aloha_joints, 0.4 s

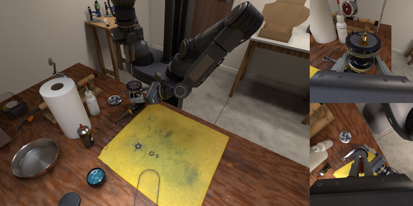R joints -52 34 -8 76 -10 85 -15, 392 69 244, 0 0 -100, -88 48 0, 11. L joints 42 34 27 125 65 41 27, 413 99 72, 30 -89 -34, -95 -32 -1, 69. Torso joints 529. Base. Camera 863 514 594, -60 -41 -69, -56 83 0
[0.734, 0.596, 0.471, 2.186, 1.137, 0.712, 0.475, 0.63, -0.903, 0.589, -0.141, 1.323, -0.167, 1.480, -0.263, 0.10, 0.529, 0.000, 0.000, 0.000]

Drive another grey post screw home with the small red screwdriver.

[0.737, 0.594, 0.472, 2.186, 1.137, 0.720, 0.479, 0.54, -1.054, 0.615, -0.374, 1.323, -0.049, 1.467, 0.641, 0.00, 0.529, 0.000, 0.000, 0.000]
